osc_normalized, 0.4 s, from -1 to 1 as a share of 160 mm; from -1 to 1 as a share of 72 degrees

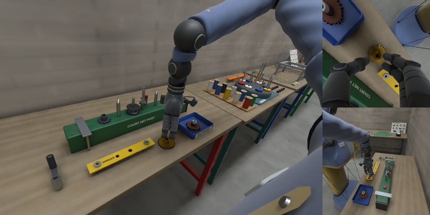R 503 -195 72, 0 0 -100, -73 68 0, 32, tips 0 -28 177, 15 26 178, -15 26 178. Camera 152 163 472, 65 -56 -51, -60 -79 11

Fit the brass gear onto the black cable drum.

[-0.003, 0.014, -0.197, 0.000, 0.000, 0.000, 0.65, 0.000, 0.025, 0.000, 0.000, -0.024, 0.000, 0.000, -0.028, 0.000]
